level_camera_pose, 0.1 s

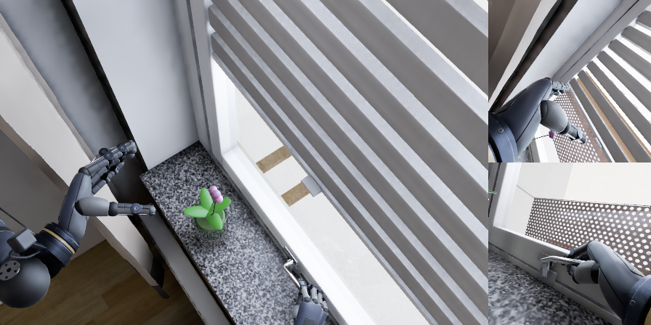R 147 1352 256, 0 61 79, 45 -71 54, 0, tips 17 59 117, 30 62 127, 4 48 122, -12 49 122, -28 51 110. L -175 720 310, 92 15 35, 35 0 -94, 96, tips 15 12 123, 21 -106 124, 4 -106 125, -13 -107 122, -28 -104 102. Camera 1427, -1 91 42, 100 1 0
R537838314500561579545429554000t500500500i500500500m500500500r500500500l500500500 L456680327592515535535500406096t500500500i500500500m500500500r500500500l500500500

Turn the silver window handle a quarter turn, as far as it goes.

R535842314496553585548427548000t502510494i490474490m500499499
